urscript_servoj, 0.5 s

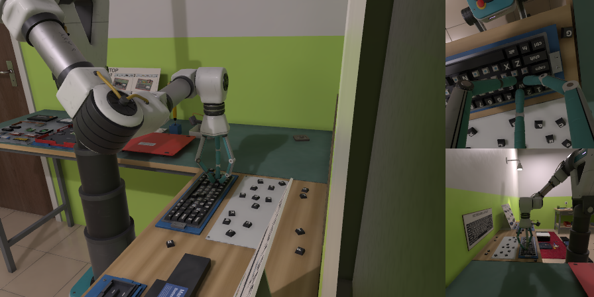R joints 44 22 -85 115 45 -95 50, 378 37 25, 0 0 -100, 78 63 0, 14, tips 0 -13 199, 11 7 199, -12 7 200. Torso joints 487. Base. Camera 628 -825 474, -24 90 -37, 97 25 -3
servoj([0.7691, 0.3824, -1.4921, 1.9986, 0.7925, -1.6527, 0.8674])
rq_move(234)
set_thumb([0.000, -0.013, 0.199])
set_index([0.011, 0.007, 0.199])
set_middle([-0.012, 0.007, 0.200])
set_torso([0.487])
set_base([0.000, 0.000, 0.0000])

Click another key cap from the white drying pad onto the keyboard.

rq_move(224)
set_thumb([0.000, -0.017, 0.200])
set_index([0.015, 0.009, 0.200])
set_middle([-0.015, 0.009, 0.200])
